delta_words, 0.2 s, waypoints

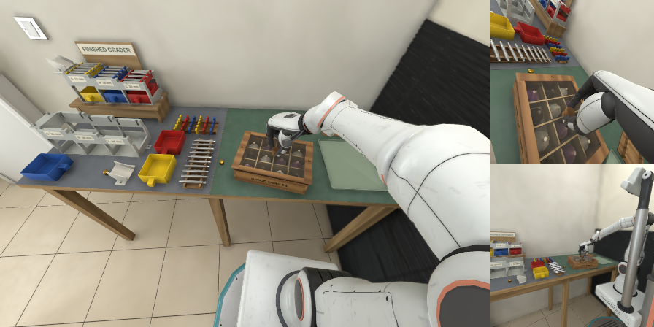R 116 503 489, -3 100 8, -50 -9 86, 10, tips 22 43 177, 22 86 178, 10 63 89, -15 61 79, -31 60 72. Base. Camera 614, 0 77 64, 100 0 0

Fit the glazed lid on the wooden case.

R down 3 tipaway 0 close 10t501515496i502487496m500500500r500500500l501500500 B500500500
